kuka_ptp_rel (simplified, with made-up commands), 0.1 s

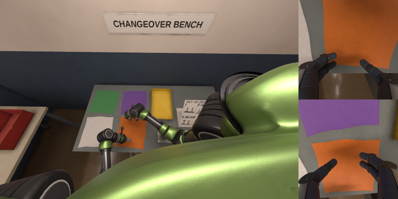R joints -31 -8 100 24 -60 140, 391 16 89, 0 0 -100, -42 -91 0, 54, tips 0 -36 145, 12 35 146, -12 35 147. L joints -8 -28 115 36 -98 68, 255 134 82, 7 0 -100, -50 -86 -4, 56, tips 0 37 145, 12 -36 147, -12 -36 147. Torso joints 820. Base. Head -22 62. Camera 91 -24 957, 43 -18 -88, -37 -93 0

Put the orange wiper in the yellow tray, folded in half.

R: PTP_REL {A1 -0.28, A2 0.32, A3 -0.70, A4 -0.26, A5 0.57, A6 0.49}
L: PTP_REL {A1 -1.74, A2 -0.66, A3 0.27, A4 0.33, A5 1.18, A6 2.17}
L: GRIP(52.4)
L: SET_thumb({thumb_x 0.0, thumb_y -2.4, thumb_z -0.6})
L: SET_index({index_x 0.0, index_y 2.1, index_z -0.4})
L: SET_middle({middle_x 0.0, middle_y 2.1, middle_z -0.4})
